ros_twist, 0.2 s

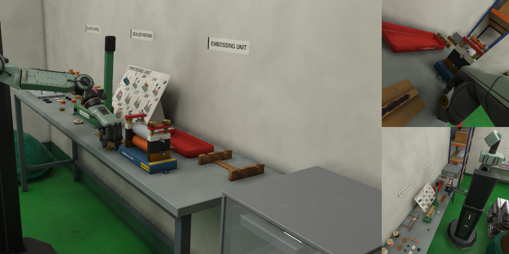R 272 417 20, 0 1 -100, 94 35 1, 25, tips 20 25 149, 20 87 150, 8 52 89, -13 48 80. Base. Camera 1737 -220 534, -79 55 -26, 57 82 3

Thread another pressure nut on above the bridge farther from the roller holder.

twist: {linear: {x: 0.000, y: 0.000, z: 0.000}, angular: {x: 0.00, y: 0.00, z: 0.00}}
gripper: {position: 0.018}
thumb: {thumb_x: 0.000, thumb_y: 0.015, thumb_z: 0.000}
index: {index_x: 0.000, index_y: -0.015, index_z: 0.000}
middle: {middle_x: 0.000, middle_y: 0.000, middle_z: 0.000}
ring: {ring_x: 0.000, ring_y: 0.000, ring_z: 0.000}
cmd_vel: {linear: {x: 0.000, y: 0.000}, angular: {z: 0.00}}
